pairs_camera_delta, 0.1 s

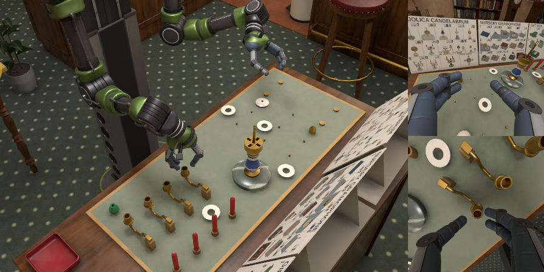R -61 87 1314, 4 69 72, -100 5 0, 31, tips 0 -25 145, 12 23 147, -12 23 146. L 241 -236 1430, 48 84 -25, -86 39 -33, 50, tips 0 34 146, 12 -33 146, -12 -34 147. Base. Camera 1112, -4 -69 -72

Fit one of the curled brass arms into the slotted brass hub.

R: position x=+0 y=+13 z=+12 grip=-1 thumb thumb_x=+0 thumb_y=+2 thumb_z=+0 index index_x=+0 index_y=-2 index_z=+0 middle middle_x=+0 middle_y=-1 middle_z=+0 | L: position x=+0 y=+0 z=+0 grip=+1 thumb thumb_x=+0 thumb_y=-1 thumb_z=+0 index index_x=+0 index_y=+0 index_z=+0 middle middle_x=+0 middle_y=+0 middle_z=+0 | base forward=+0 left=+0 turn_left=+0.0
